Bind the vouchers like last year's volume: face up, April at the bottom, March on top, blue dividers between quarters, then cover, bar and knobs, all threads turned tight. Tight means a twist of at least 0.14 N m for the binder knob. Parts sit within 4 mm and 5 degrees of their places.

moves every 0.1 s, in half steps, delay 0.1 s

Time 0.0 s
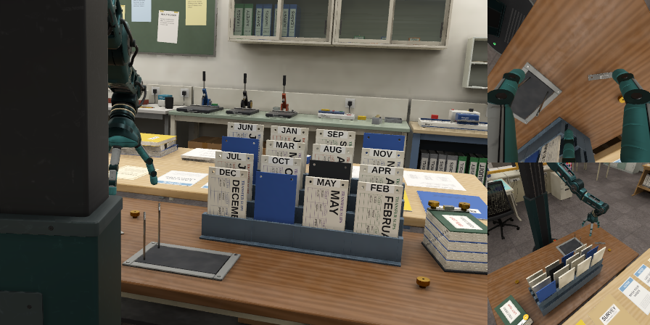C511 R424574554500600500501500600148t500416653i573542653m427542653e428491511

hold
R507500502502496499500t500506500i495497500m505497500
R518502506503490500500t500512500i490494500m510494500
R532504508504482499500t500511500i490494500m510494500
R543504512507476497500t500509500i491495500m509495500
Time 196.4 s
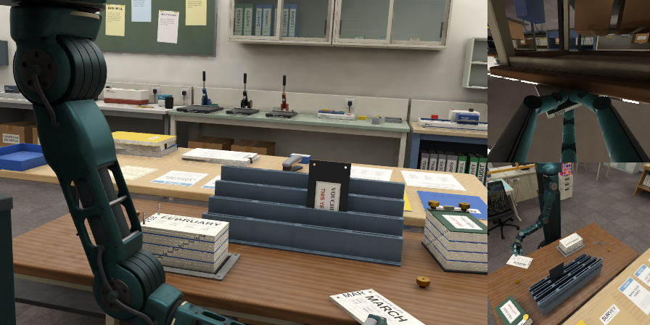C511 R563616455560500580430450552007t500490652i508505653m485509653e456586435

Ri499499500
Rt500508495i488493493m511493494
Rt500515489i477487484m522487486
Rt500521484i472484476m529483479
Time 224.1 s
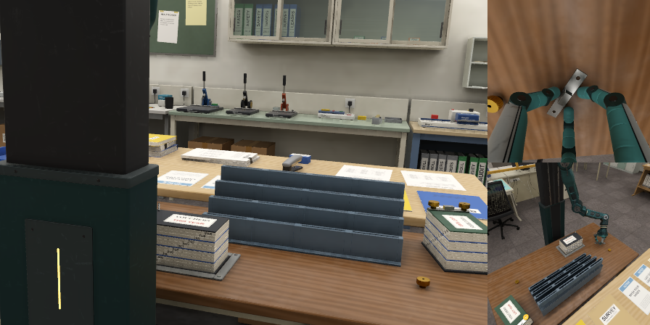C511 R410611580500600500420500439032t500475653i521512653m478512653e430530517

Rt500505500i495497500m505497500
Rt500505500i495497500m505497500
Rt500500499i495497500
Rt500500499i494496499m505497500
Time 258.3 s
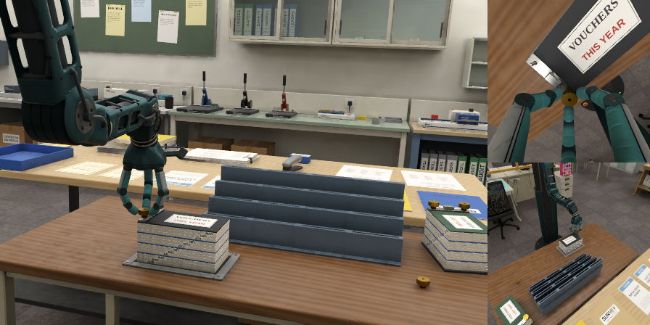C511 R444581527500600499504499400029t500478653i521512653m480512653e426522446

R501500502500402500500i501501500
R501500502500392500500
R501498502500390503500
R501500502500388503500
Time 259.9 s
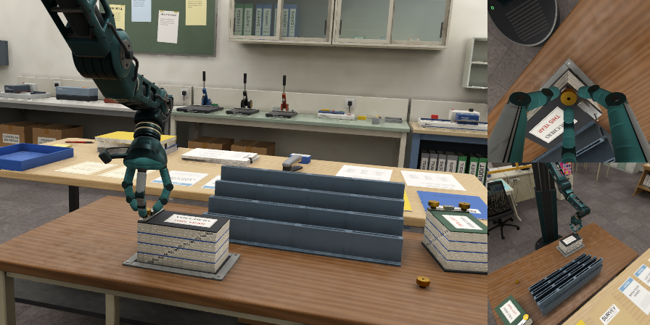C511 R444581527499600500491500600036t500474653i523513653m477513653e433498485

R498500501502388499500
R499500498500388497500
R499500498500390497500
R500502500500390500500
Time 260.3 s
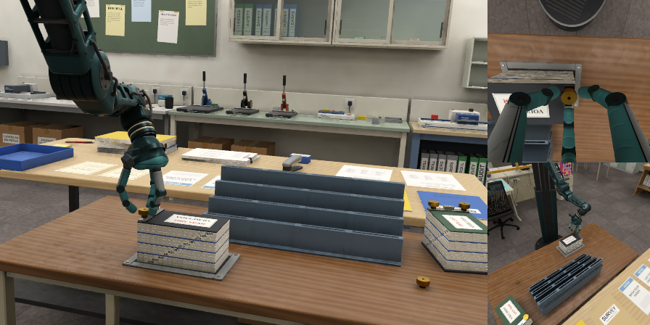C511 R444581527500600500421500561036t500474653i523513653m477513653e425507475

R500502500500388500500
R499500498503388500500
R499500498503390500500
R500500497501390502500
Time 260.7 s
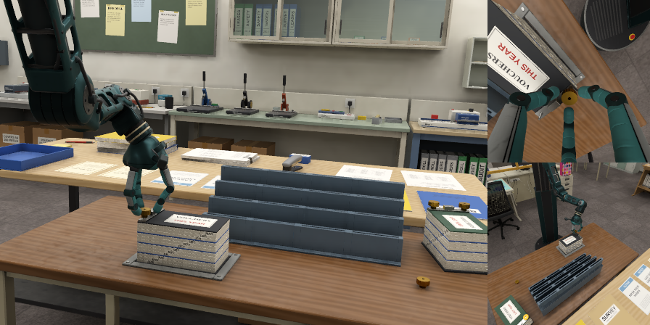C511 R444581527500600499401500484036t500474653i523513653m477513653e422516461

R500502500500390500500
R500502500503392500500
R501500502503418500500
R501498502503460500500
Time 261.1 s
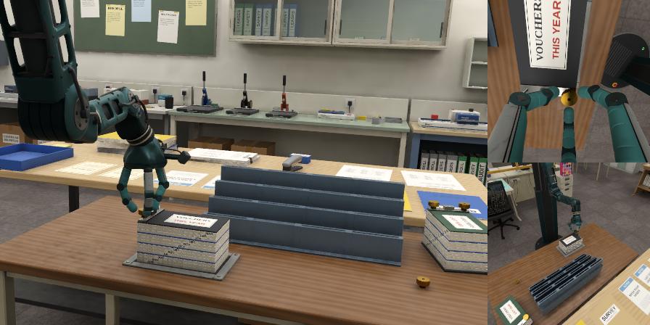C511 R444581527501600499442500418036t500474653i523513653m477513653e424521448

R500500500
hold
hold
hold
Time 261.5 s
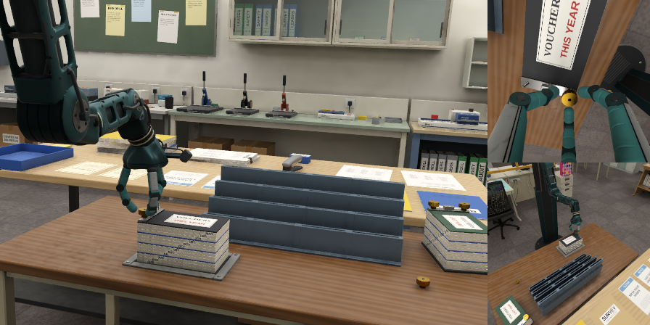C511 R444581527501600500450500413036t500474653i523513653m477513653e424522446

R500502500t500504500i497498500m503498500
R500504500t500506500i495497500m505497500
R500504500t500506500
Rt500506500i495497500m505497500
Rt500506500i495497500m505497500
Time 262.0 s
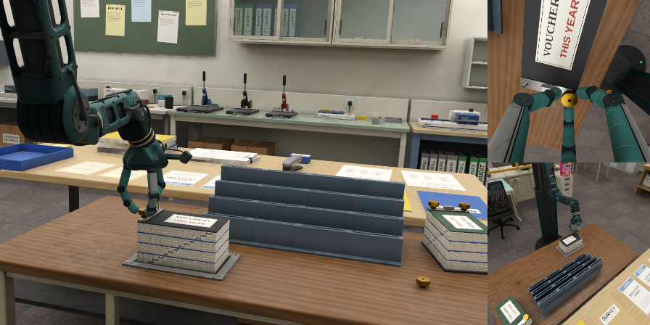C511 R444582527500600500450500413027t500479653i519511653m481511653e424522446

Rt500506500i498499500m501500500
Rt500503498i496498498m504497498
R500502500498506501500t500507496i491495495m510494495
R499502498498542501500t500510494i486492492m515491492
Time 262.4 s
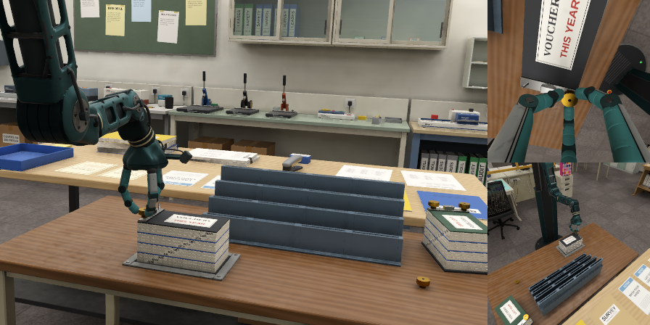C511 R444582527500600500450500413022t500483654i518510653m482511654e424522446

R499500498500582500500t500511494i485492492m516491491
R499500498500604500500m515492492
R500500500499610498500t500511495
R500500500499612498500
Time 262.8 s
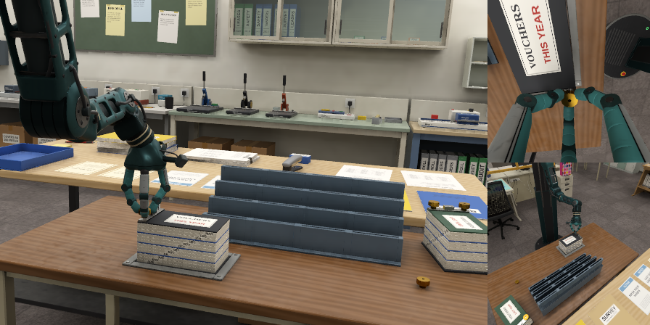C511 R444582527499600500415499448020t500483652i517510652m484509652e423520452

R498498501499612498500m514492493
R498498501499612498500
R498500501500612500500
R498498501500612500500
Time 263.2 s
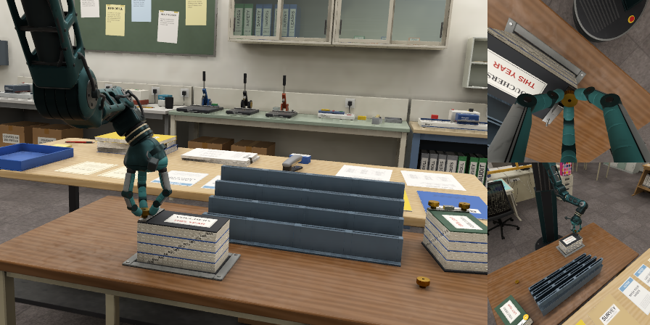C511 R444582527500600500404500527020t500483652i517510652m484509652e423513466

R500498503498610501500
R498498504498610501500
R498498504498612501500
R501498504501612502500
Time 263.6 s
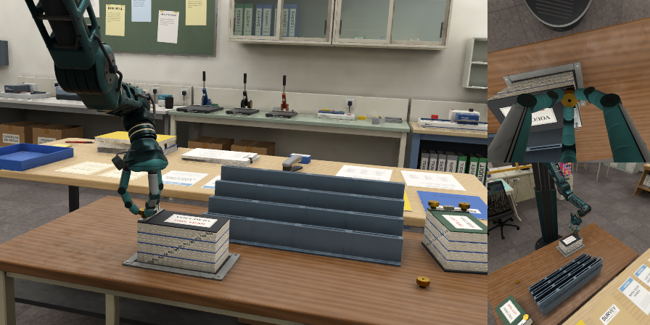C511 R444582526501600500453500588020t500483652i517510652m484509652e428503480

R501498504501612502500
R501498504501612502500
R501498504501612502500
R501498504501612502500
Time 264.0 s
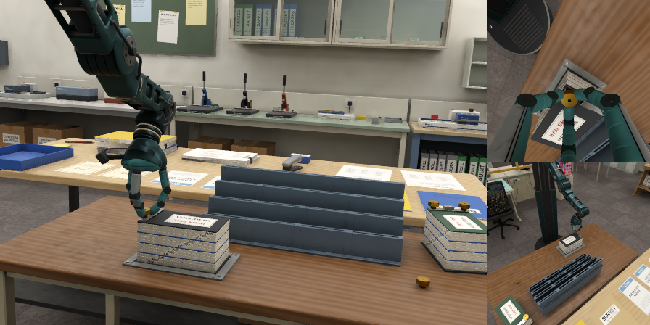C511 R444582526501600500533500594020t500483652i517510652m484509652e435496485

R503498503501612502500
R503498503503612500500
R503498503503612500500
R504498502503612500500
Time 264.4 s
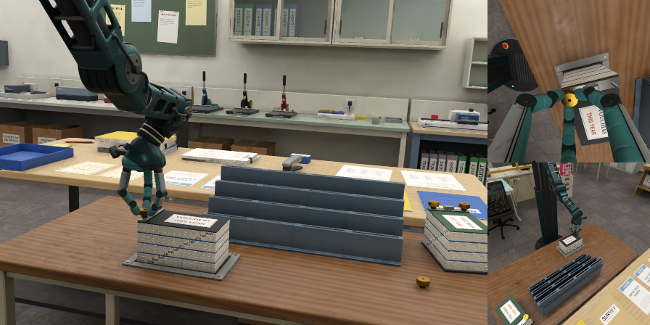C511 R444582526501600499591500541020t500483652i517510652m484509652e438505475

R504498502503612500500
R504498502503612500500
R504498502503612500500
R503498500504612499500
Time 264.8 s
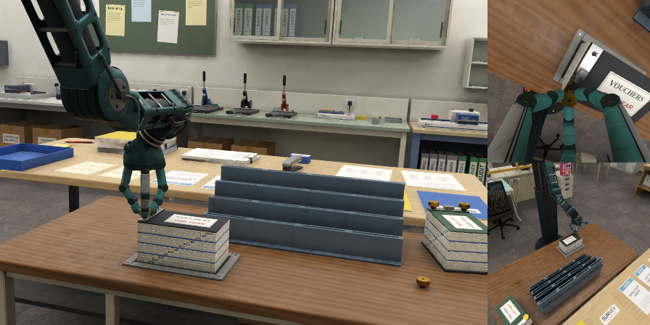C511 R444582527500600498592499461020t500483652i516510652m484509652e435515460

R504498499503612497500
R504498499503610497500
R503498500503604497500
R503498500504572499500
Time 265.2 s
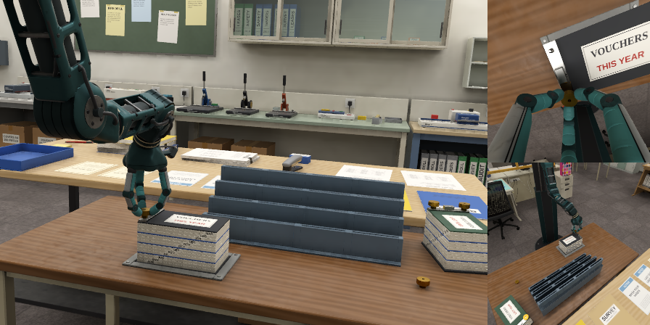C511 R444582527500600498535498406020t500483652i516509652m484509653e429521449

R503498500503530500500
R503498500502506499500
hold
Rt500509496i488492494m512493494
